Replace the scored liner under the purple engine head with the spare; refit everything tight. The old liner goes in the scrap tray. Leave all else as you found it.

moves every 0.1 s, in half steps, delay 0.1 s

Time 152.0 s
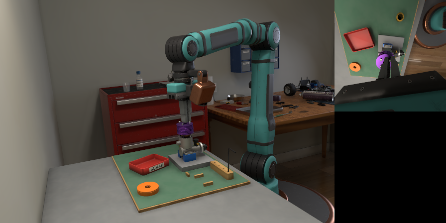C512 R512559473500600500562500579006

R502498499500340500500
R502498499500340500500
R502498500500348500500
R502498500500386500500
R502498501500438500510
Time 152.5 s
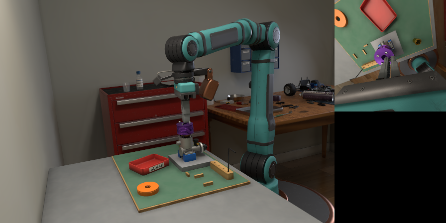C512 R512559472500600500465500594006

R502498501500514500506
R502498501500580500500
R502498501500626500500
R502498501500648500500
R502498502500658500500
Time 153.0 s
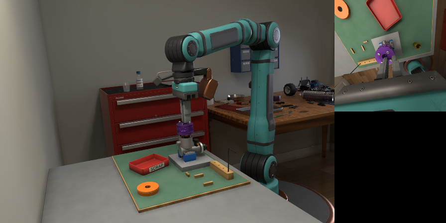C512 R512559472500600500487500599012

R502498502500660500500
R502498502500660500500
R503498501498660501500
R501498502498660501500
R503498503499662501500
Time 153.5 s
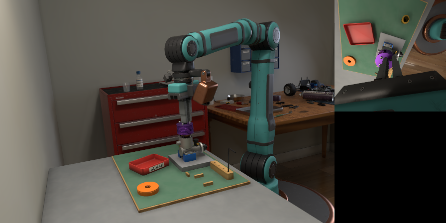C512 R512559472500600500579500562012

R501498503500662500500
R501498503500660500500
R502498502500660500500
R502498502500660500500
R502498501500660500500
